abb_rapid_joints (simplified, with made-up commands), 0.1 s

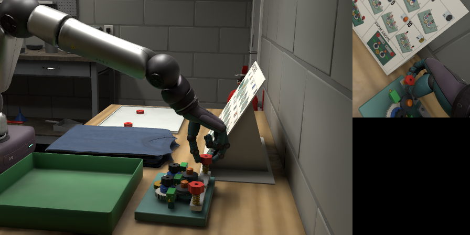R joints 35 47 30 67 3 41 -43, 698 -126 83, -1 0 -100, 93 38 -1, 23, tips 14 27 124, 24 65 126, 6 66 125, -10 40 65, -21 39 58. Torso joints 566. Base. Camera 733 -1094 412, -11 97 -24, 99 11 2
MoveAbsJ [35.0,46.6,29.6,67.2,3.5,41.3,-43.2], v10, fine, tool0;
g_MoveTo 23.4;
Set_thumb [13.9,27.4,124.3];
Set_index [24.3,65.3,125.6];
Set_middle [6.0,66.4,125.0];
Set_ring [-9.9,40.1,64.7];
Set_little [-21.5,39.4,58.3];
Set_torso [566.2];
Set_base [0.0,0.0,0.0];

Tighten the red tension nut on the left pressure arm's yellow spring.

MoveAbsJ [17.4,38.8,6.6,75.8,-1.0,28.9,-5.6], v1000, fine, tool0;
g_MoveTo 8.4;
Set_thumb [16.1,38.6,122.5];
Set_index [23.1,57.3,123.6];
Set_middle [5.9,61.7,123.8];
Set_ring [-9.9,40.1,61.7];
Set_little [-20.5,39.4,56.4];
